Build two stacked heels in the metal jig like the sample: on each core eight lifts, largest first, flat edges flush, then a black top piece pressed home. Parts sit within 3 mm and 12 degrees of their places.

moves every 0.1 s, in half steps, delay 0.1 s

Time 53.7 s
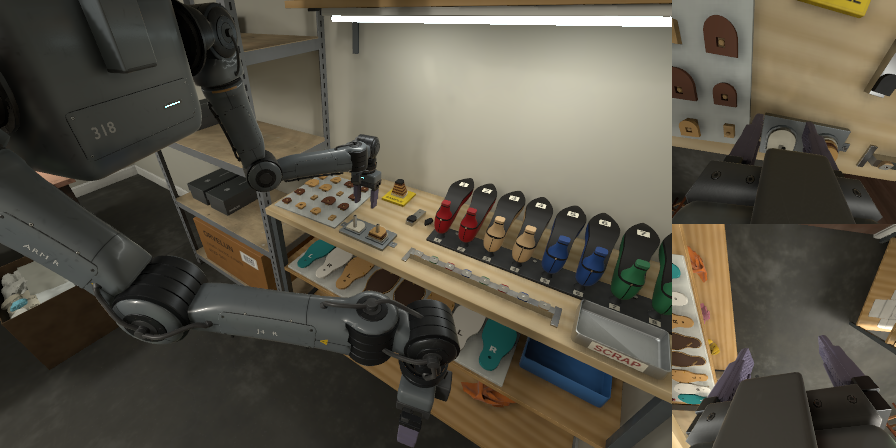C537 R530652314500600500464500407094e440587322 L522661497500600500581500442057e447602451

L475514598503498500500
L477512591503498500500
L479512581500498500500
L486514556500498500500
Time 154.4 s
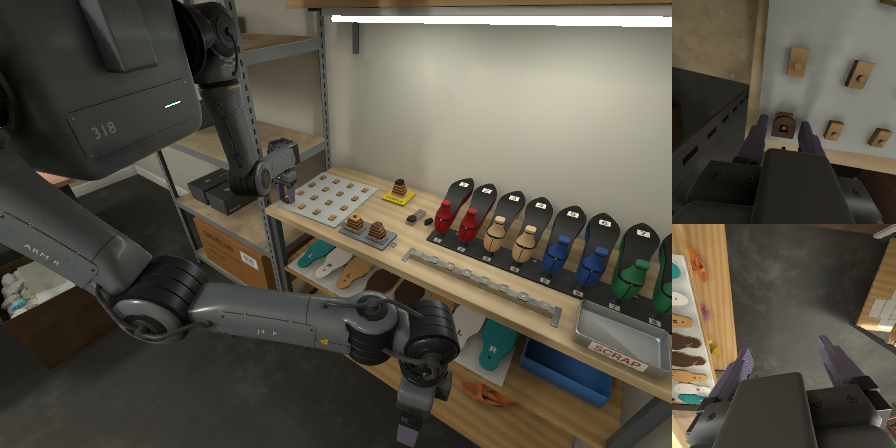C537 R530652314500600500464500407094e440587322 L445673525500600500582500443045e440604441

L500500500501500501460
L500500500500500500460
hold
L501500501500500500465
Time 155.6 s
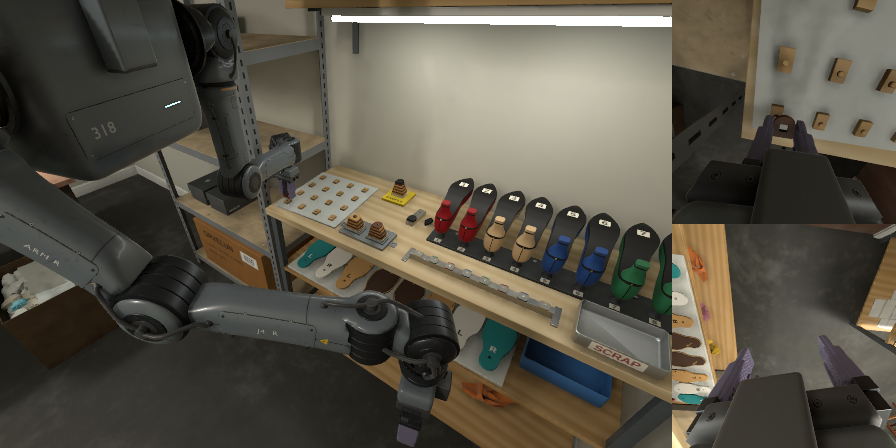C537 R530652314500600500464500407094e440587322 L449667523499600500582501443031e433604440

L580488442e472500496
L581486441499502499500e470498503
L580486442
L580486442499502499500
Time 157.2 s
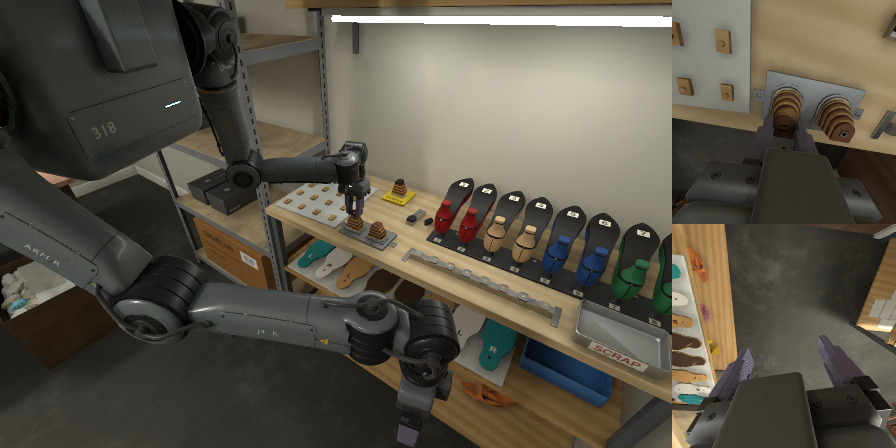C537 R530652314500600500464500407094e440587322 L512658476500600500580500440031e434603454

L500512500
L499512499
L500508500
hold
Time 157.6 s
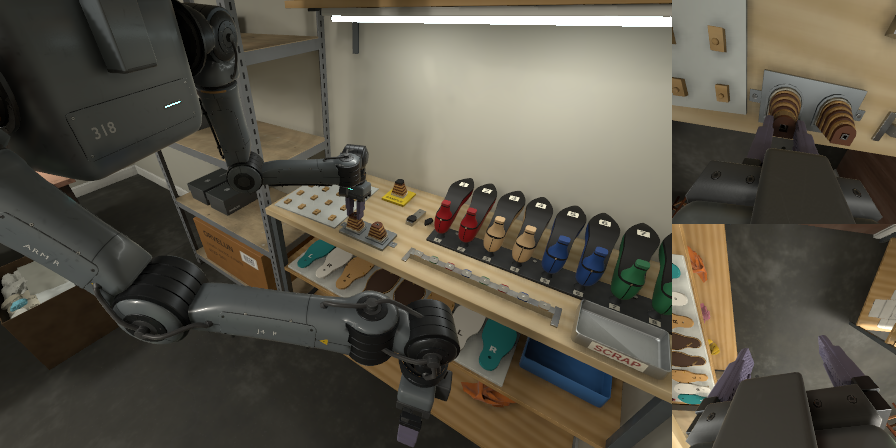C537 R530652314500600500464500407094e440587322 L512661476500600500580500440031e435603451

hold
hold
L500504500
L500508500
L500506500
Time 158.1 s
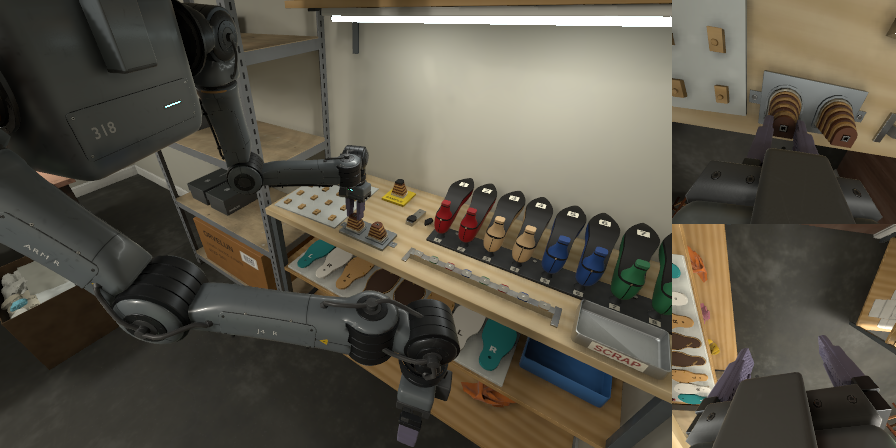C537 R530652314500600500464500407094e440587322 L512662476500600500580500440031e435603450

hold
hold
L499504501500500500514
hold
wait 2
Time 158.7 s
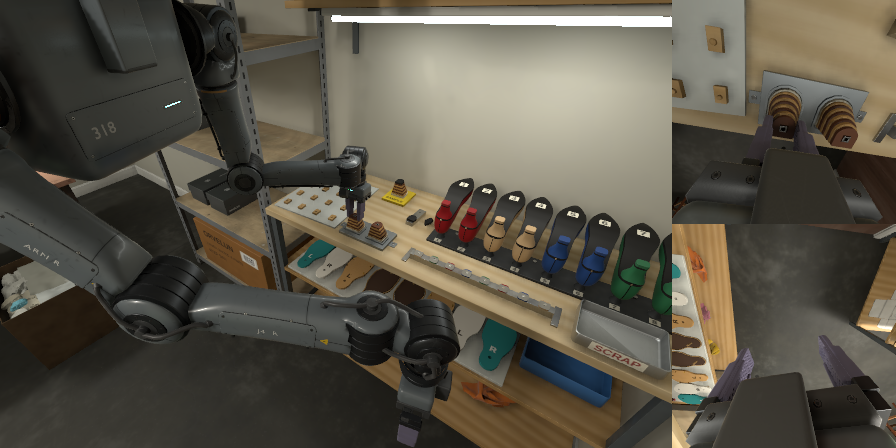C537 R530652314500600500464500407094e440587322 L512662476500600500580500440039e436604449

hold
hold
L500498500
L500488500
L504478502
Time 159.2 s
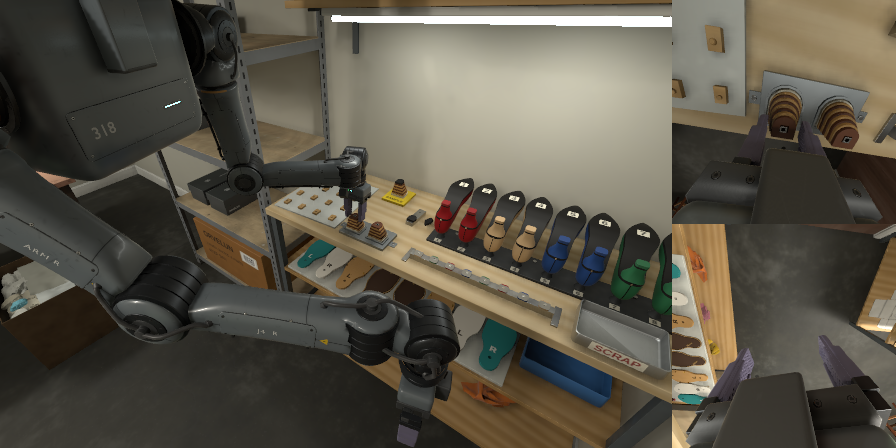C537 R530652314500600500464500407094e440587322 L512662476500600500580500440045e436604449

L518474505
L536478508
L567490512500504500500
L594504518
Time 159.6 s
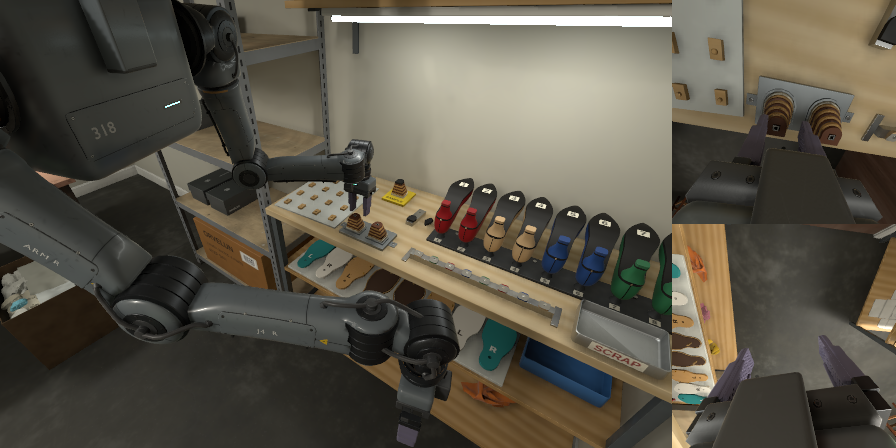C537 R530652314500600500464500407094e440587322 L518657477500600500580500439045e438603455

L606514523500504500500
L605520524500506500500
L602524524
L601524523500504497500
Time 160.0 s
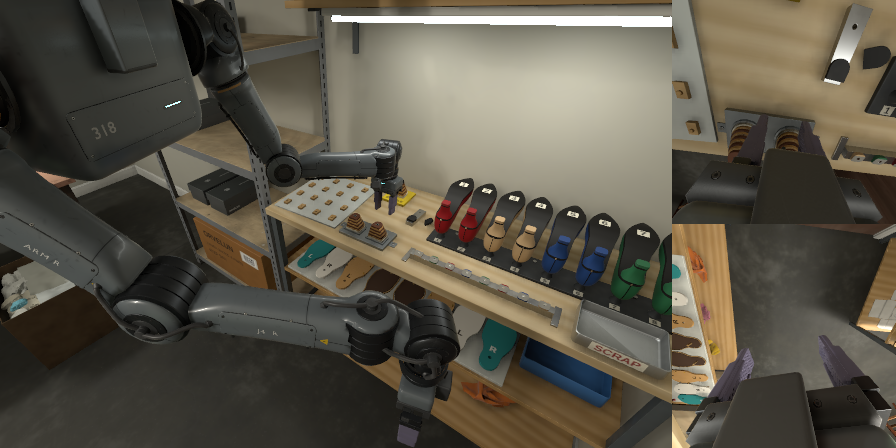C537 R530652314500600500464500407094e440587322 L541661482499600500577501437045e462598450

L595522519500506497500
L585520517
L566516514501502499500
L543512509
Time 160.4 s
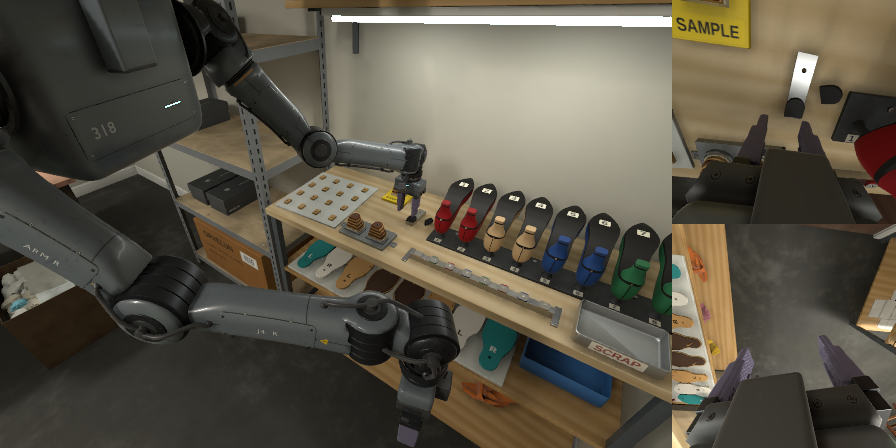C537 R530652314500600500464500407094e440587322 L561665486500600500575500434045e485586449

L521512505
L506510500
L500506500
hold
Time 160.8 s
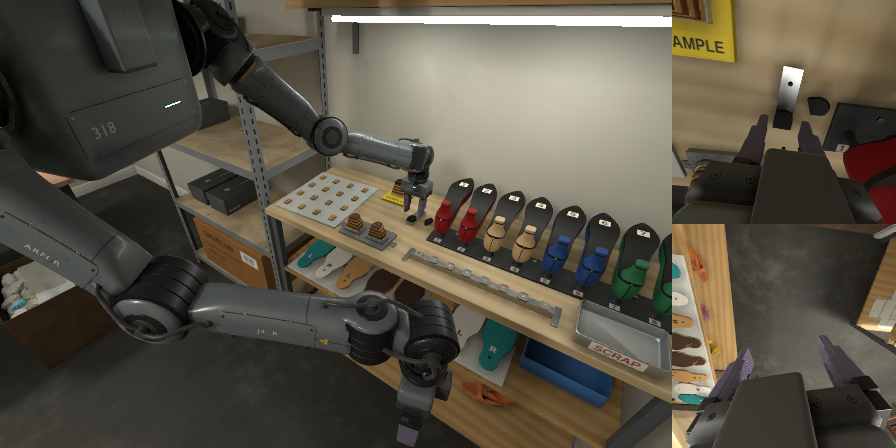C537 R530652314500600500464500407094e440587322 L565667487500600500575500434045e492579452

hold
hold
hold
L500512500500502500500
L499524501
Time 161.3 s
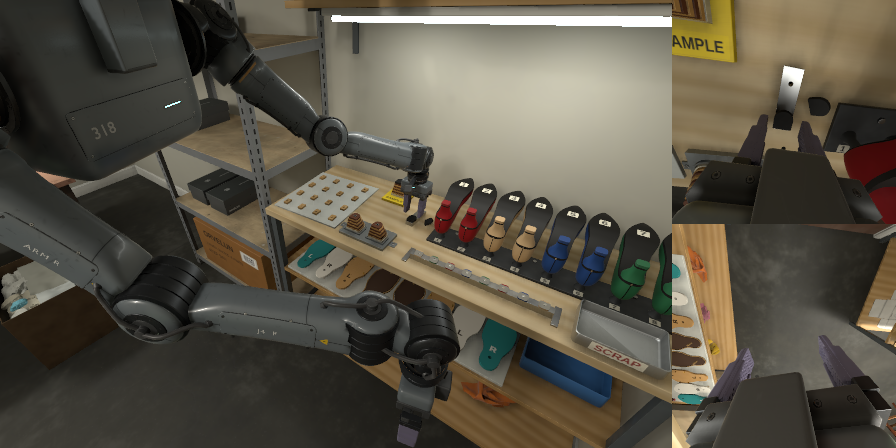C537 R530652314500600500464500407094e440587322 L565668487500600500575500434045e492579452

L499524501
L500522500
hold
hold
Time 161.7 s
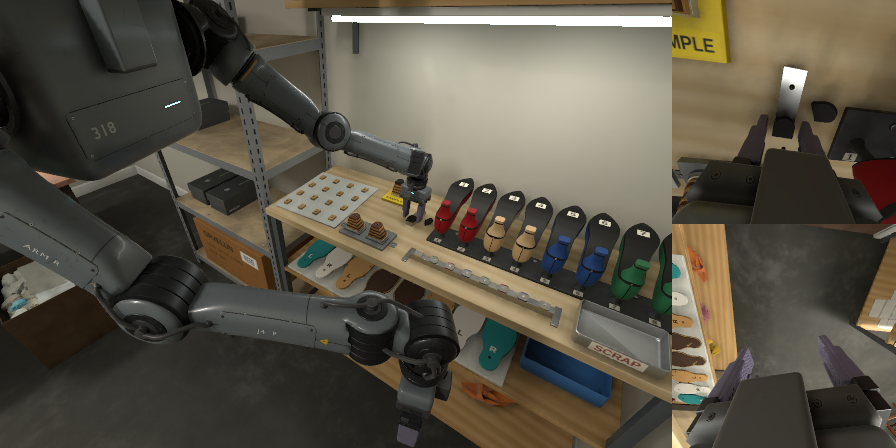C537 R530652314500600500464500407094e440587322 L565673487500600500575500434045e494577454

L500500500
hold
L500502500500500500460
L500500500500500500460
L500498500500500500460
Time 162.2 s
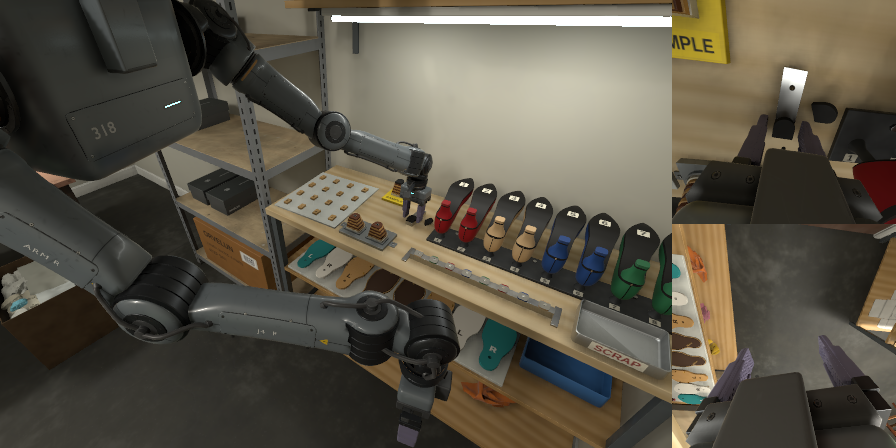C537 R530652314500600500464500407094e440587322 L565673487500600500575500434045e494577454

hold
L500500500500502500468
hold
L500498500
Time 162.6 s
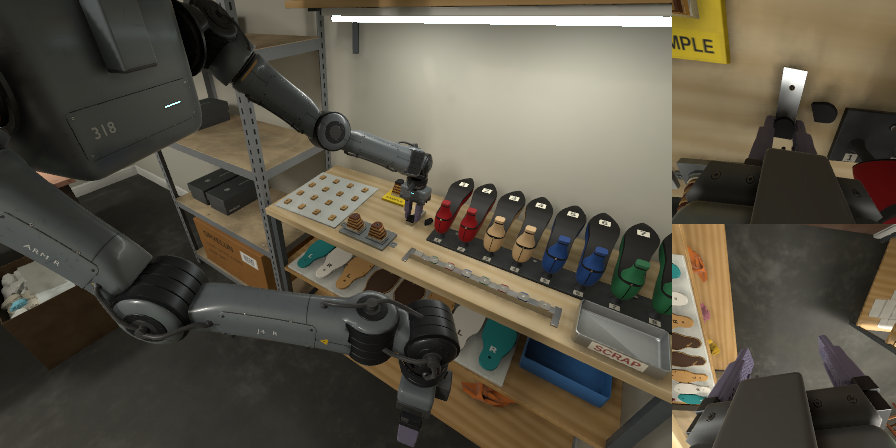C537 R530652314500600500464500407094e440587322 L565673487500600500574500433028e494577454

L500486500
L497472500
L487464498
L471464494
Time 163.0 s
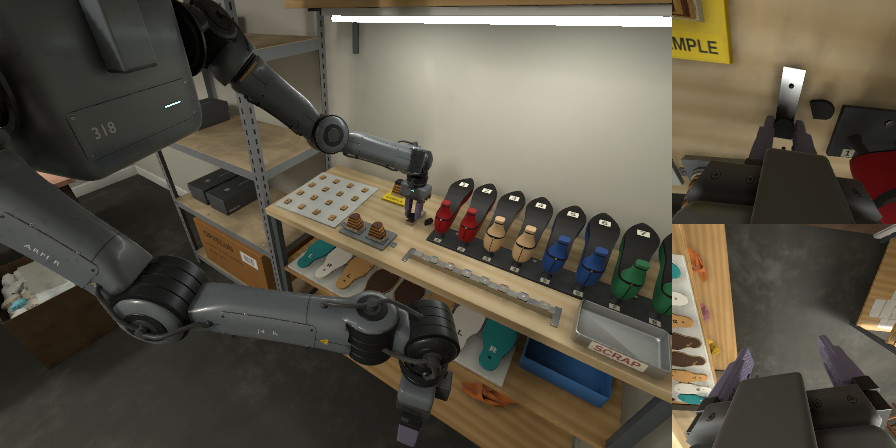C537 R530652314500600500464500407094e440587322 L565670487500600500574500433028e492579452

L444468488500496503500
L420472483500494503500
L409474479500496500500
L406472479500496500500
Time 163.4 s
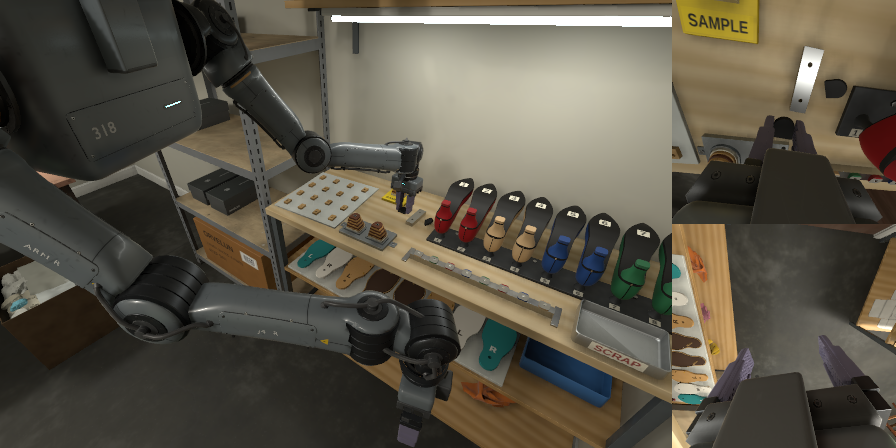C537 R530652314500600500464500407094e440587322 L553662485500600500576500435028e478591448

L406472479499496501500
L408474481499496501500
L417482483499496501500
L427490485499496501500
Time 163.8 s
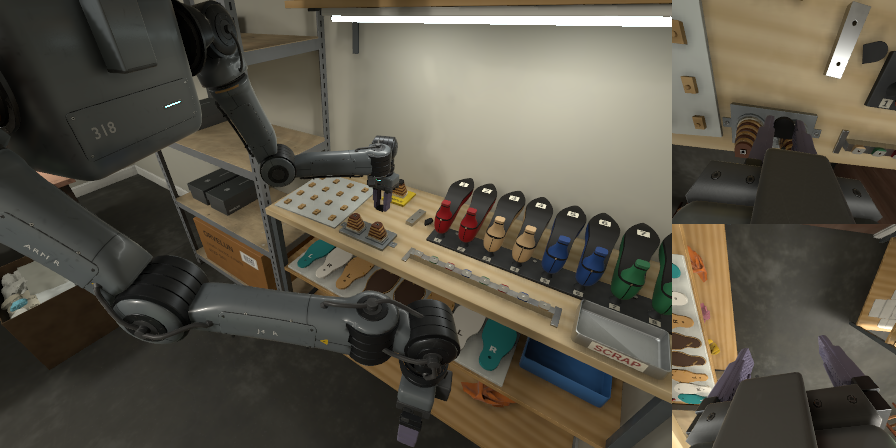C537 R530652314500600500464500407094e440587322 L533656480501600500578500437028e455600453

L433496485500496503500
L431500486500496503500e427506509
L445504490e441506497
L462506494e462502494
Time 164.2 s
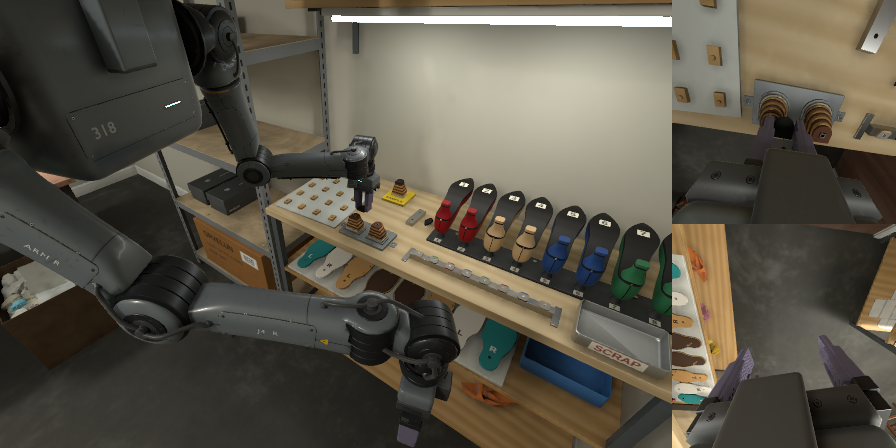C537 R530652314500600500464500407094e440587322 L517654477500600500579500439028e438602458

L483508496e485502492
L496510498e498502489
L500512500e502502487
L501510501e505502488
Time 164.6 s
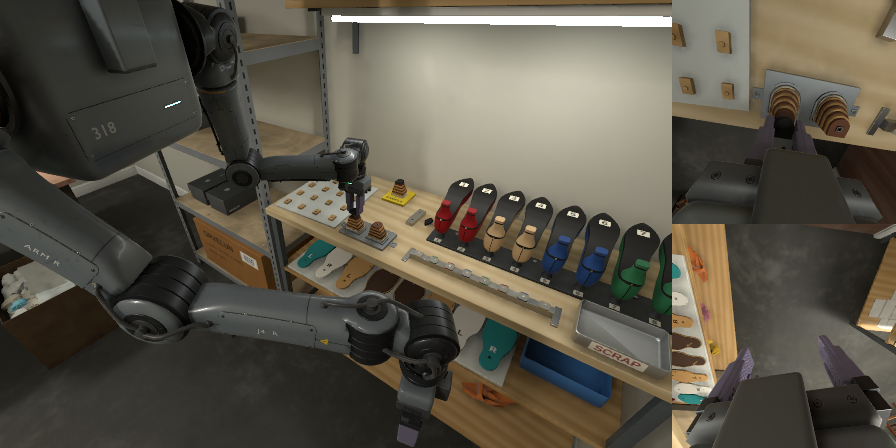C537 R530652314500600500464500407094e440587322 L512656476500600500580500439028e433603456

L500506500e503502492
Le502500496
hold
hold
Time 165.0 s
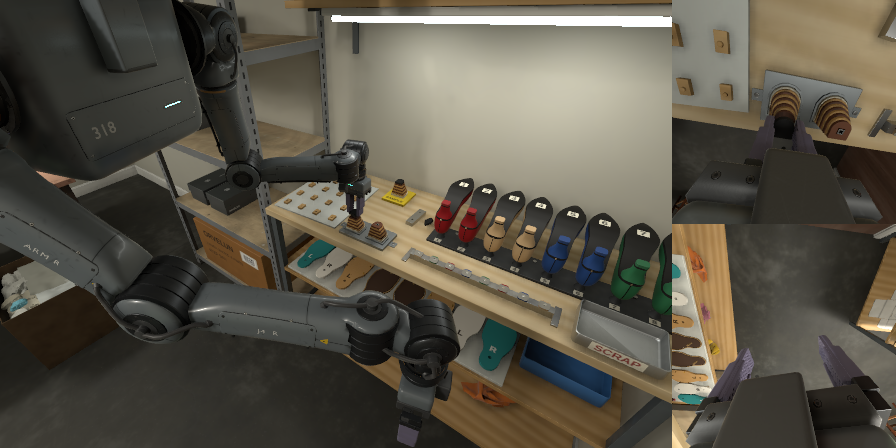C537 R530652314500600500464500407094e440586322 L512657476500600500580500439028e434603454

L500512500
L500518500
L500522500
L500526500
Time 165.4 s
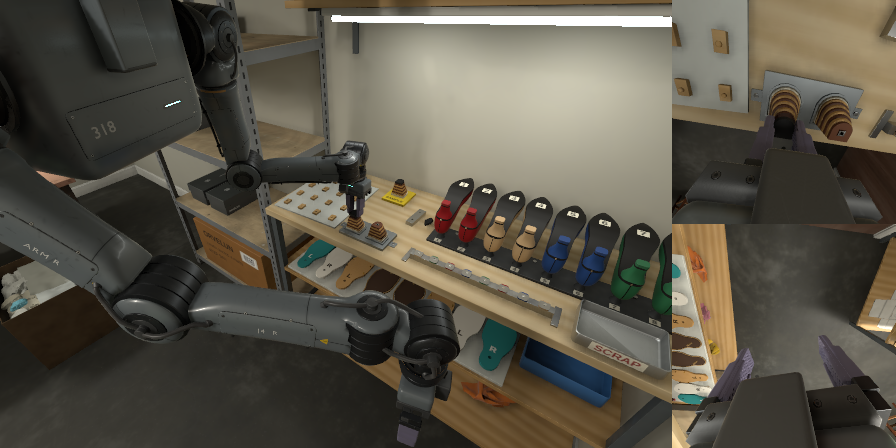C537 R530652314500600500464500407094e440586322 L512658476499600500580500439028e434603453

L499532501501500499500
L500530500
L499528499
L499526499
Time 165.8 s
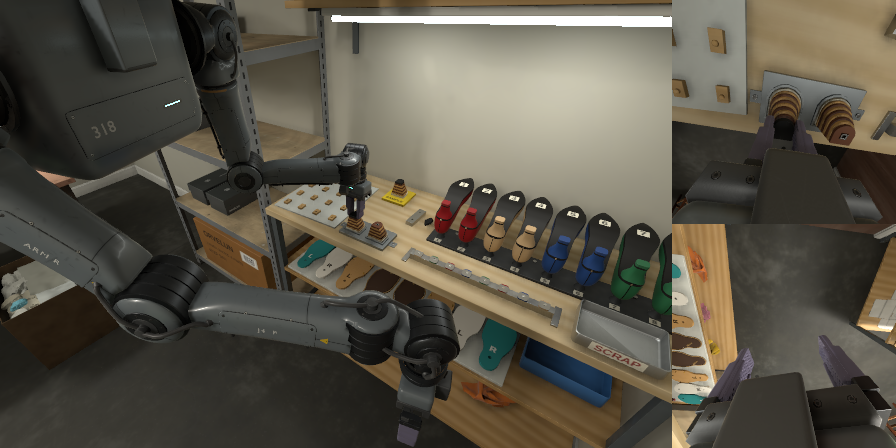C537 R530652314500600500464500407094e440586322 L512660476499600499580500439029e435603450

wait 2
L499516499
L500506500
L500500500
L500494500
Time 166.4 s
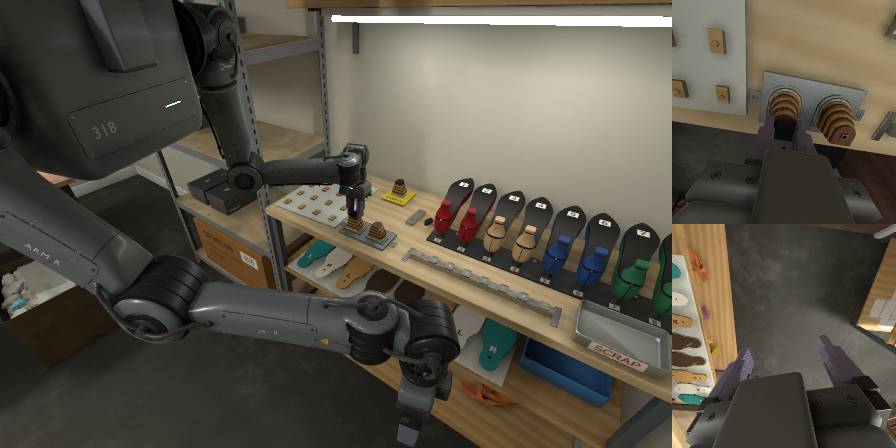C537 R530652314500600500464500407094e440587322 L512660476499600499579500439028e435603451

hold
L500496500
hold
hold
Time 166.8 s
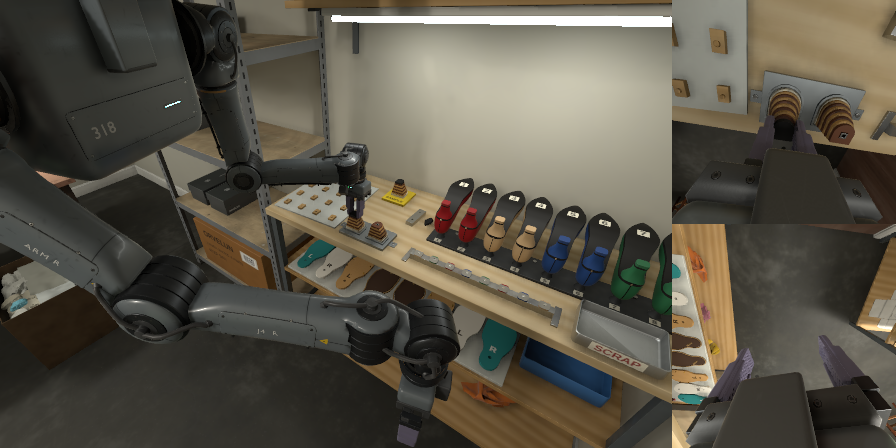C537 R530652314500600500464500407094e440586322 L512660476500600500580500439028e434603451

hold
L500504500
L500508500
hold
L500502500
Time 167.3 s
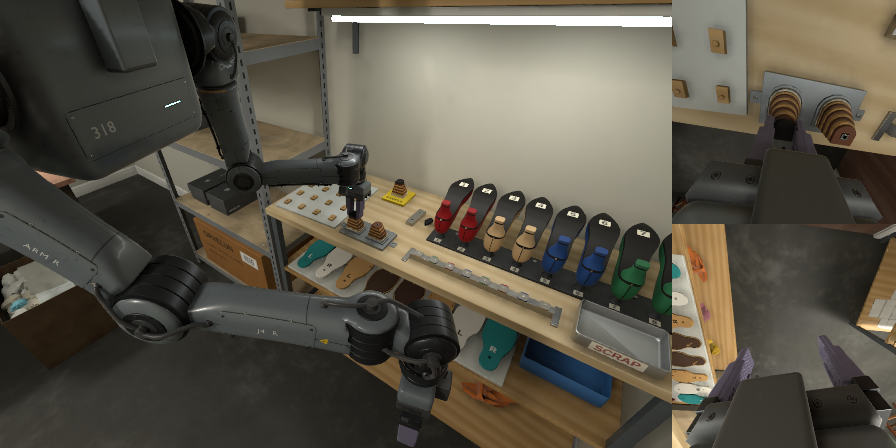C537 R530652314500600500464500407094e440586322 L512660476500600500580500439028e435603450

hold
hold
L500502500500500500514
hold
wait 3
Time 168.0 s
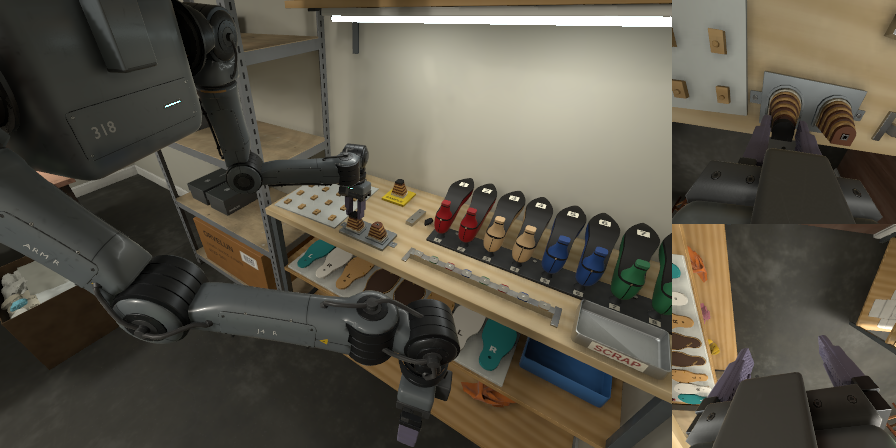C537 R530652314500600500464500407094e440586322 L512661476500600500579500439042e435603450

hold
L500492500
L500480500
L514478504503506497500
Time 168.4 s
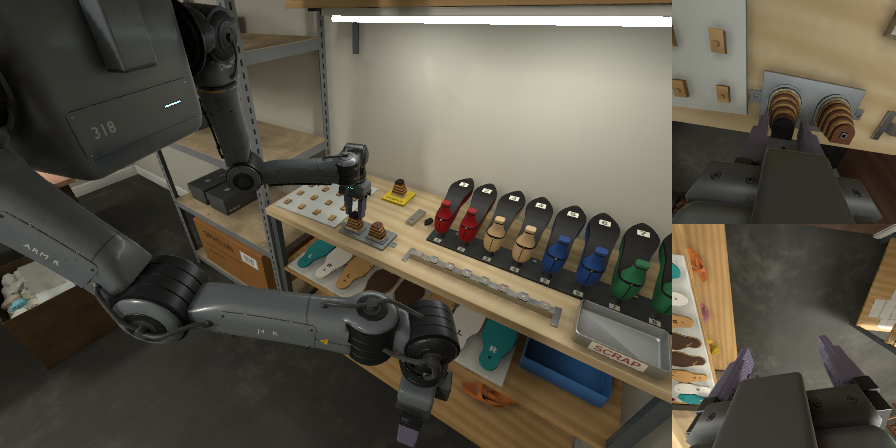C537 R530652314500600500464500407094e440586322 L512659476500600500580500439042e435603451

L538488509507518493500
L555498510510528491500
L558500510511530488500
L557500513511530488500
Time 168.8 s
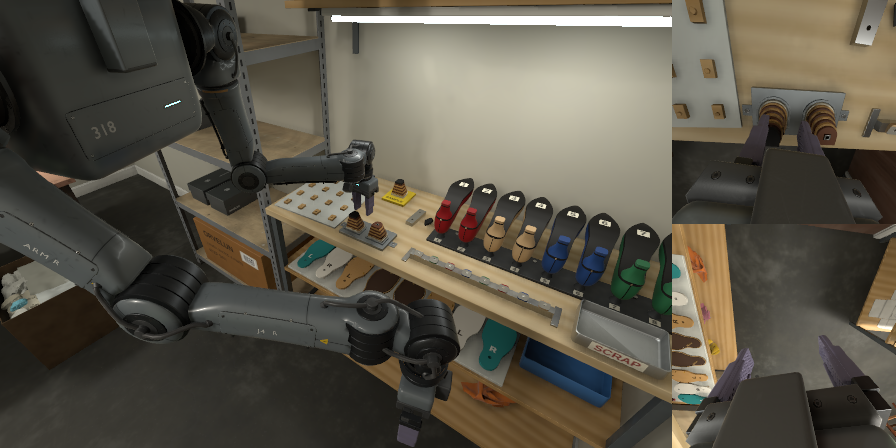C537 R530652314500600500464500407094e440586322 L521657478506600505569500428042e438603451

L557500513509530486500
L559500512509530486500
L559500509509530486500
L558498510508530485500
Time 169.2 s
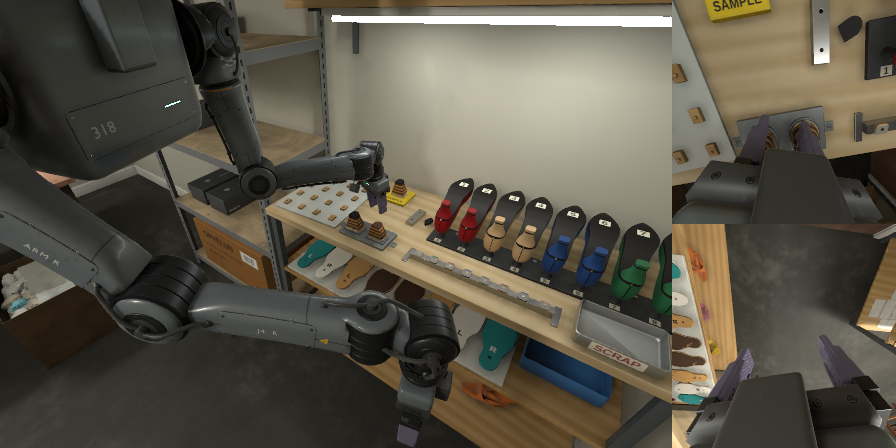C537 R530652314500600500464500407094e440586322 L534657481517598509551499414042e446603441

L559498512505528485500
L559498509505528485500
L559498509505530485500
L558500507504530483500
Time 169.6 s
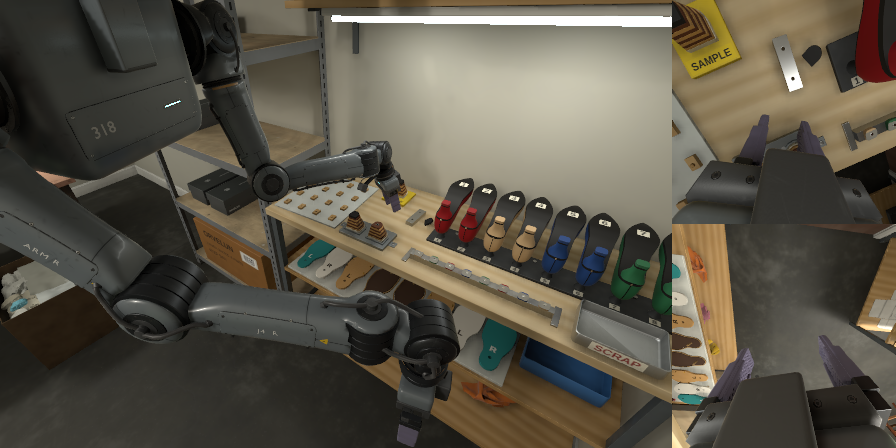C537 R530652314500600500464500407094e440586322 L547657483530595508530499404042e454601433

L559498509504530483500e548482479
L558500507502530485500
L558504507499530484500
L552514507499530484500
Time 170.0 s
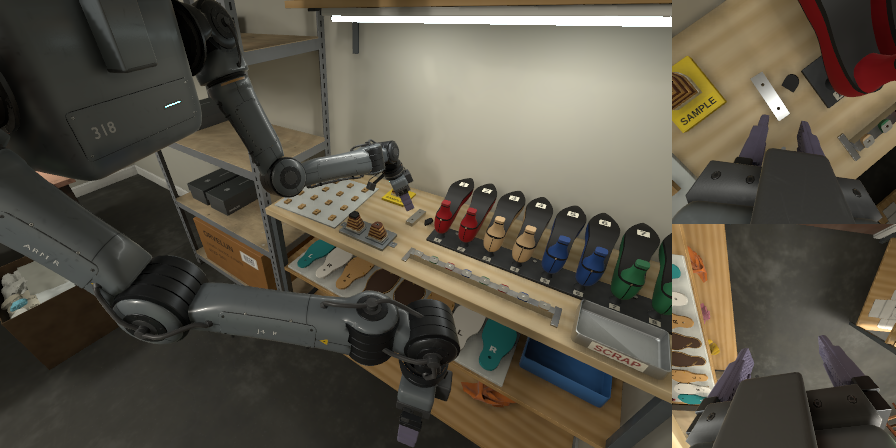C537 R530652314500600500464500407094e440587322 L560657484543590501506498400042e465597429

L548524505499530484500
L541534504498528483500
L535540503497528484500
L530538500496526487500
